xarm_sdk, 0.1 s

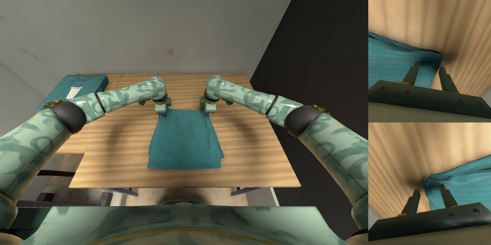R 591 -117 51, 26 5 -96, -97 2 -26, 50. L 590 105 47, 26 -3 -97, 97 0 26, 49. Base. Head 0 55. Camera 145 0 565, 57 0 -82, 0 -100 0
right.set_servo_cartesian([590.7, -116.6, 51.0, -164.9, 2.9, -90.3])
right.set_gripper_position(386)
left.set_servo_cartesian([589.5, 105.1, 46.8, 165.1, 1.8, 89.4])
left.set_gripper_position(379)
base.move(0.0, 0.0, 0.0)
head.move(0.0, 54.9)

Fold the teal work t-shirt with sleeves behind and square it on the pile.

right.set_servo_cartesian([590.6, -116.7, 50.8, -164.9, 2.8, -90.3])
left.set_servo_cartesian([589.1, 104.9, 47.3, 165.1, 1.8, 89.4])
